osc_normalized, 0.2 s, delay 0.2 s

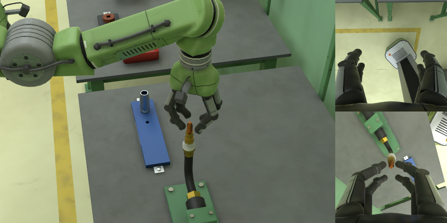R 484 -597 221, 0 0 -100, -37 93 0, 19, tips 19 -18 146, 18 17 147, -18 17 147, -18 -17 147. L 382 -74 186, 1 -2 -100, -64 -77 1, 126, tips 18 74 147, 18 -74 147, -18 -74 147, -18 74 147. Base. Camera -165 -1101 979, 56 49 -67, 66 -75 0

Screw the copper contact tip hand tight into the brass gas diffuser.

[-0.044, 0.022, 0.001, 0.000, -0.002, 0.685, 0.70, 0.000, 0.000, 0.000, 0.000, 0.000, 0.000, 0.000, 0.000, 0.000, 0.000, 0.000, 0.000, 0.000, 0.000, 0.000, 0.000, 0.000, 0.000, -1.00, 0.000, 0.000, 0.000, 0.000, 0.000, 0.000, 0.000, 0.000, 0.000, 0.000, 0.000, 0.000, 0.000, 0.000, 0.000]
